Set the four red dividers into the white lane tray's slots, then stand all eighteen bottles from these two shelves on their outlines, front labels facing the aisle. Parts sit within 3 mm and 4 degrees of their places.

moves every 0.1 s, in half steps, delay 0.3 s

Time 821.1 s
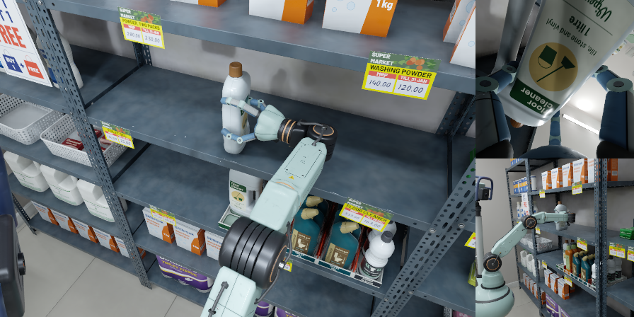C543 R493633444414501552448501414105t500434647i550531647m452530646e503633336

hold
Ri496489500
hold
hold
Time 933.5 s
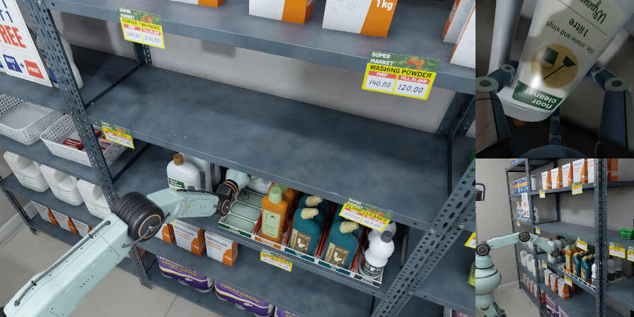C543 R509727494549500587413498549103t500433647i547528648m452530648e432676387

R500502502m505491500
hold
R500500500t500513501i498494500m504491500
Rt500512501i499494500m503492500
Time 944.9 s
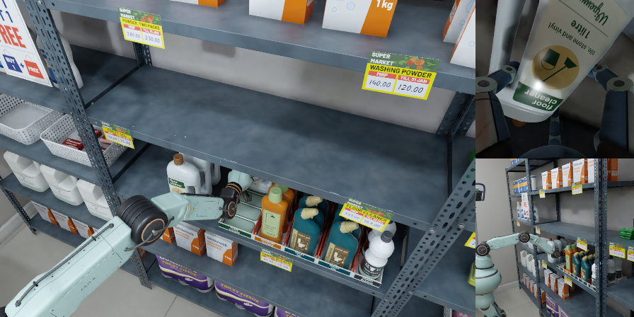C543 R509727493541500591409498541105t500434646i550528647m449530647e434676385

Rm498501500
Ri503501500
hold
hold
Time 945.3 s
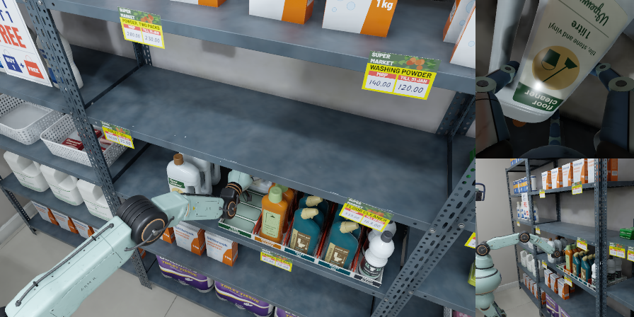C543 R509727493541500591409498541115t500433646i555532647m443533646e434676385

Rt500501500i501501500
hold
Ri501501500
Ri501501500
Rt500501500
Rt500501500
R500500498t500500501
R498500496t500500501
R497500492t500501500
R494500483t500500499
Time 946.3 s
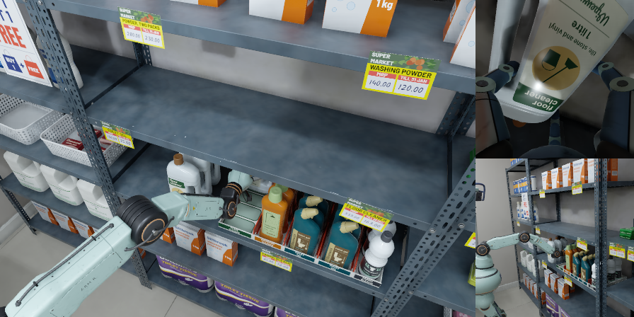C543 R509727493541500591409498541118t500433646i559534647m443533646e434676385

R489500473
R484500462
R479498453m499500500
R473500449t500500501i501500500
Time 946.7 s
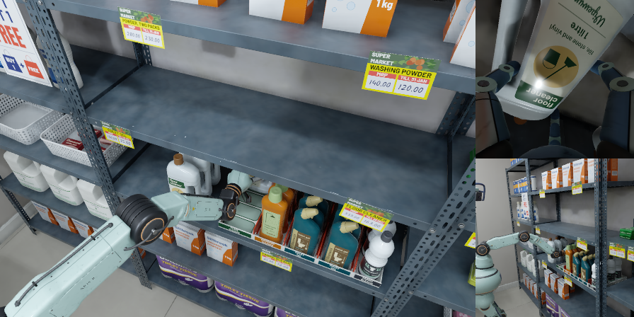C543 R508727491541500591409498541118t500433646i559534647m443533646e434674385

R477500457
R483500470
R492500485m499501500
hold
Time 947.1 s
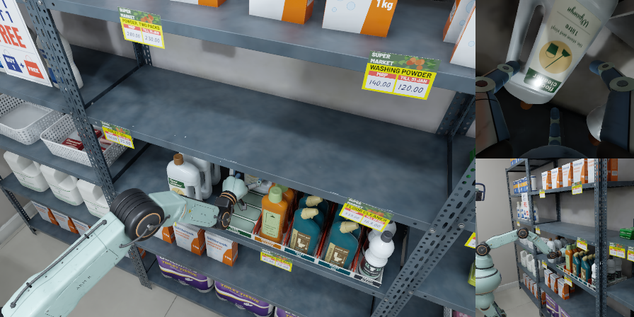C543 R504727481541500591409498541118t500433646i559534647m443533646e434665382

R500500500i500501500
Rm499500501
hold
Rm499500500
hold
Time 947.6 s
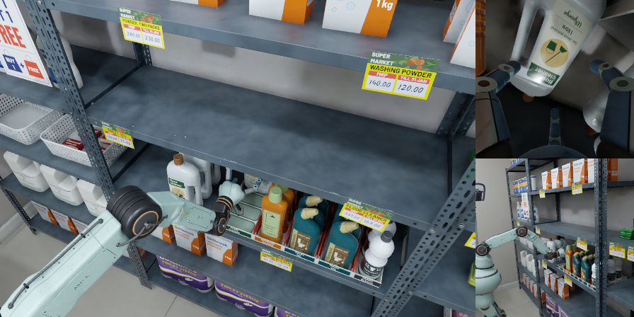C543 R501727477541500591409497541120t500433646i559535647m441534647e434662381

hold
R499500492503502506500t500494500i504502500m496502500
R498500482506502515500
R497500472510502523500
R496498465513502528500m499501500
R494498461515502530500
R494500459517502532500
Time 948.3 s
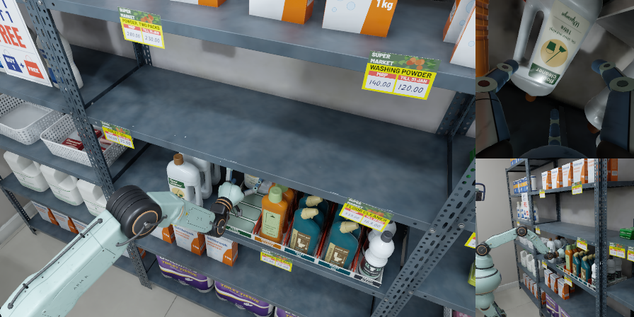C543 R501727475541500591409492541127t500428646i562536647m438536647e434661380

R494500459517502532500
R494502461515502532500
R496500461515502532500
R496500461517502532500
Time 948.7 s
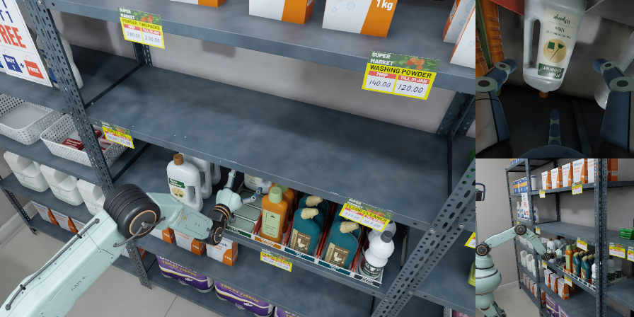C543 R500727466543500590415467540130t500427646i563537647m437536647e434657377

R494502461517502532500
R494502461517502532500
R496502461517502532500
R496504461517502532500
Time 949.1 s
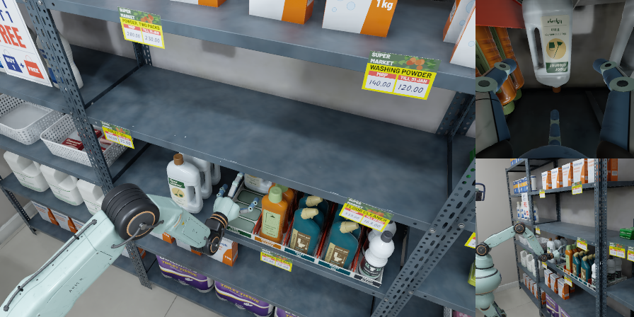C543 R498727458545500589427442536130t500427646i563537647m437536647e435653374

R496502463517502530500
R496502463517502530500
R496502463517502530500
R498502464517502532500
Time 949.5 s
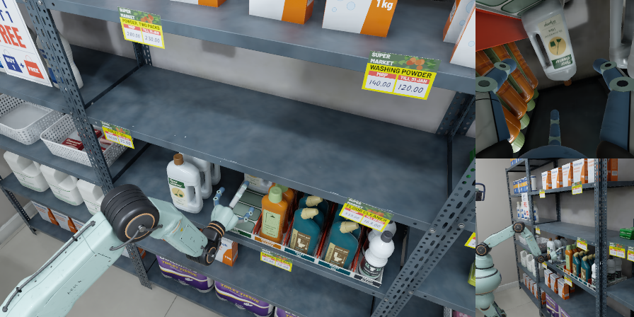C543 R497728449546500589445422529130t500427646i563537647m437536647e436651371

R500502464517502532500
R502502464517502530500
R504502466519502530500
R505502468519500530500
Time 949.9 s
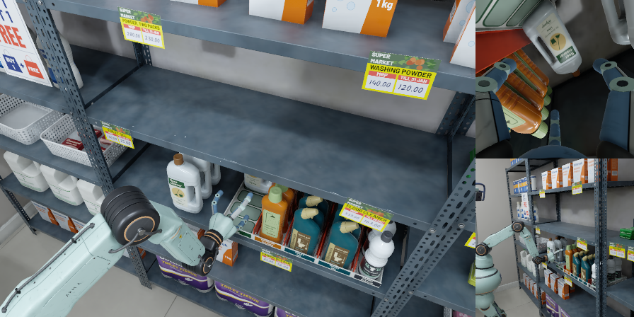C543 R496728440548500588466408518130t500427646i563537647m437536647e437649368

R507500471517500530500
R509500471517502530500
R511502471517502532500
R513502473519500532500
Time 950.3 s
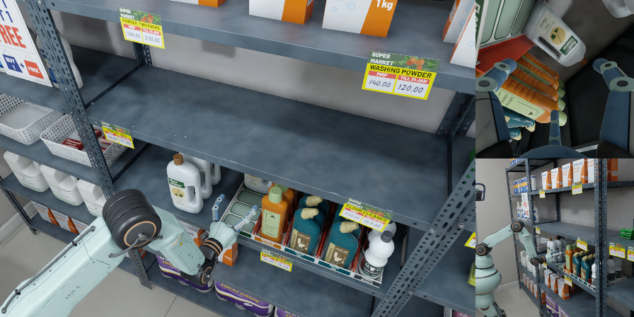C543 R497729433549499587489401505130t500427646i563537647m437536647e439648365

R515500473519500530500
R515500473517502530500
R513500473517502530500
R513500475519500530500
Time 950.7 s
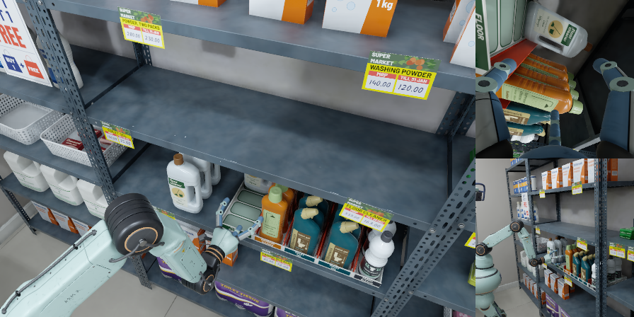C543 R499729426550500587514401492130t500427646i563537647m437536647e441648361

R515502475519500530500
R517502474517502530500
R515500475517502530500
R515500475519502530500
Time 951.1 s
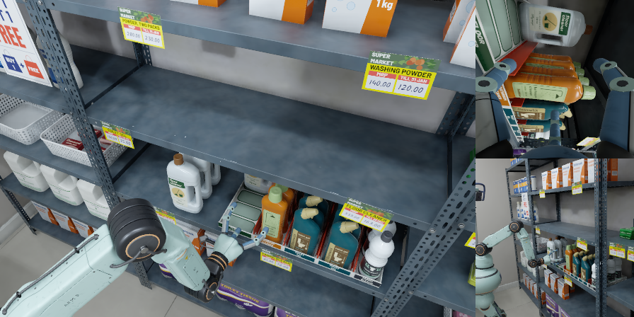C543 R502729421551500586536409479130t500427646i563537647m437536647e443648357

R515502475519500530500
R515502475519500530500
R515502477519502530500
R515502477519502530500
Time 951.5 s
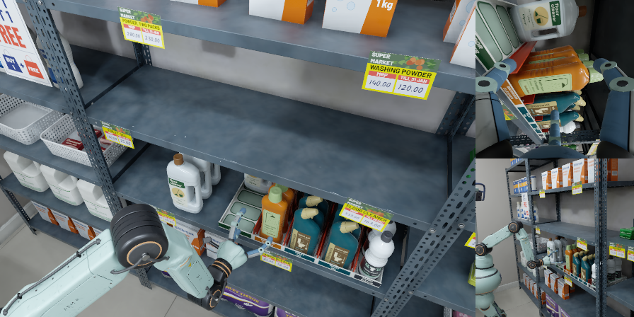C543 R506729415552500586556424466130t500427646i563537647m437536647e445648354

R514500479519500530500
R514500481519500530500
R516502482519502530500
R516502486519502530500
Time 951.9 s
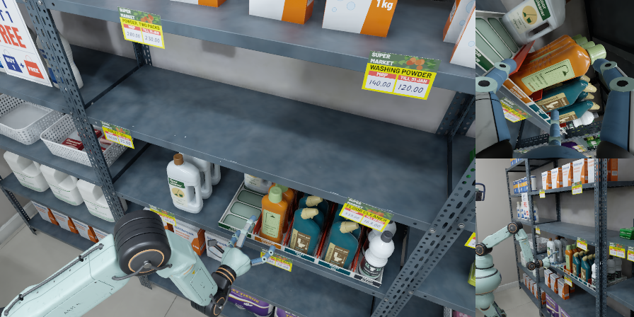C543 R509729410552500585571445456130t500427646i563537647m437536647e447648350

R515500490517500530500
R515500494517500530500
R514500500519500528500
R516500504517500526500
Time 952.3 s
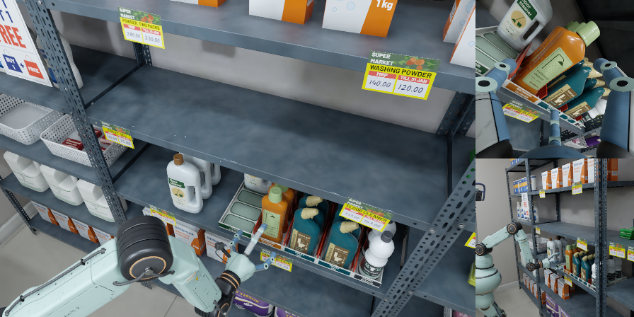C543 R512730406553500585581470449130t500427646i563537647m437536647e449649348

R513500506512500519500
R508500505509502513500
R504500504
R502500502500500502500
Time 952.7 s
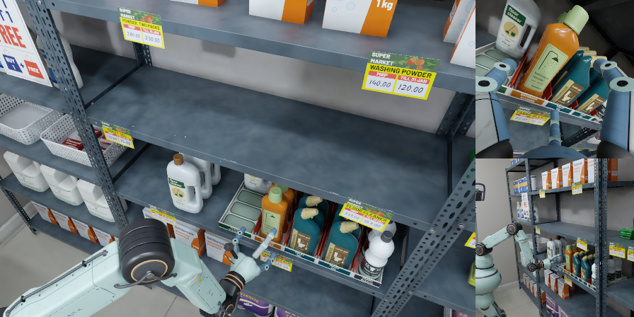C543 R516730405553500585585495447130t500427646i563537647m437536647e450650347

hold
hold
hold
hold
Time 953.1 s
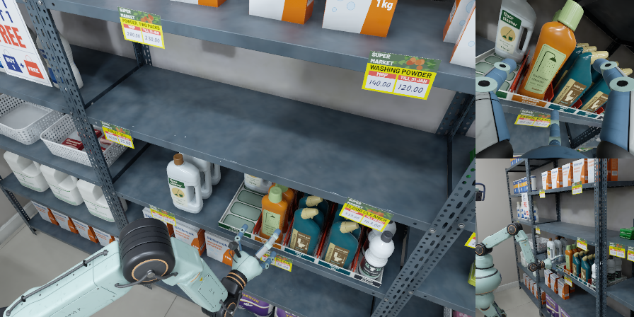C543 R517730406553500585585502447130t500427646i563537647m437536647e450650347

hold
R510500519
R521500543
R530502556
R534500560502498500500
R532500556
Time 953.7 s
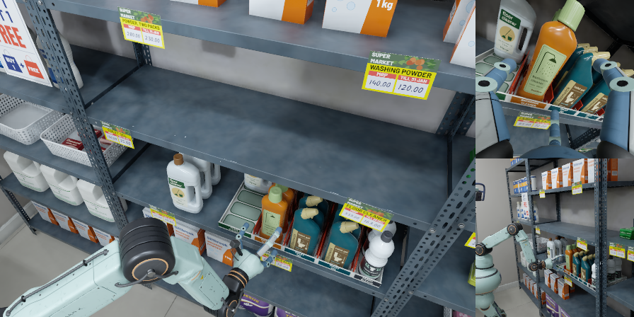C543 R519729409553500585585502447130t500427646i563537647m437536647e450651348

R529500549
R525500543
R520500534
R512500517
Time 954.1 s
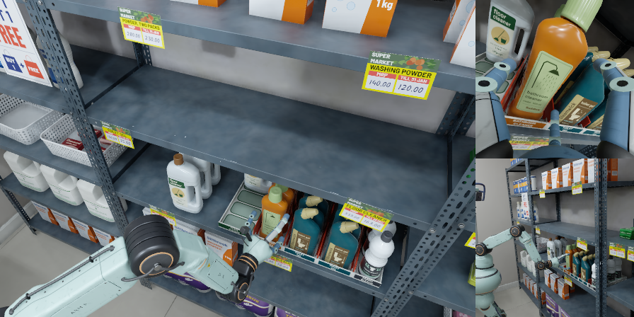C543 R526730422552500585585503448130t500427646i563537647m437536647e450656353

R502500504
hold
hold
Rt500509501i493496500m508496500
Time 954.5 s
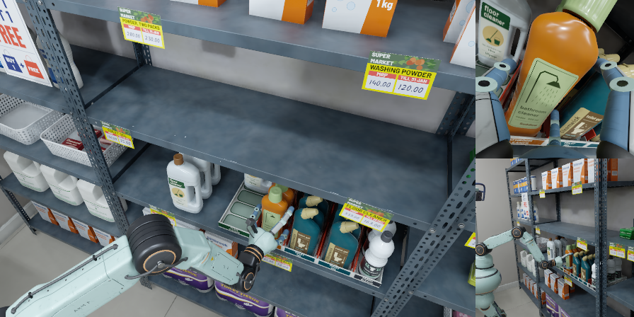C543 R530730428552500585585503448130t500427646i563537647m437536647e450659357

Rt500517502i486492502m515491502
Rt500517502i486492502m515491502
Rt500514500i487492500m513492500
Rt500514500i489493499m510494499
Rt500516500i489492499m511492499
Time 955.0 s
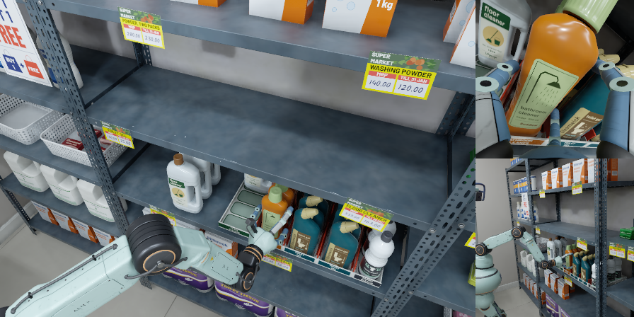C543 R529729428552500585585503448115t500435647i558533647m443533647e450659357

Rt500521499i488489498m512489498
Rt500525498i487486498m513486498
Rt500528497i487484498m513484498
Rt500531497i489485499m511485499
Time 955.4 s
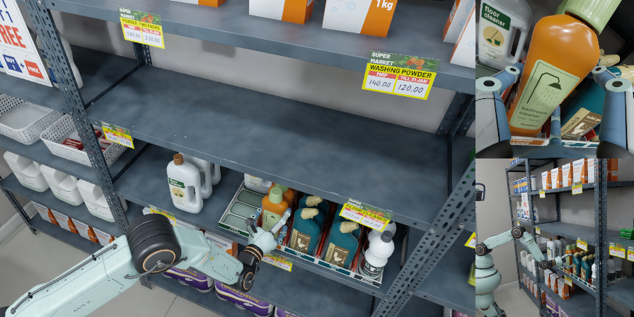C543 R529729428552500585585503448098t500440648i547530647m453530647e450659357

hold
hold
R502494500
R502488500
